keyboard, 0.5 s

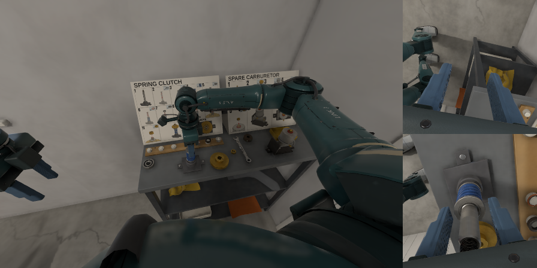R -43 398 347, 0 100 0, -21 0 98, 46. L -381 309 154, 0 100 -1, -20 1 98, 46. Base. Camera 505, 0 68 74, 100 0 0

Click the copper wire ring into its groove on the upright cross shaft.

R> d31 f2 w26
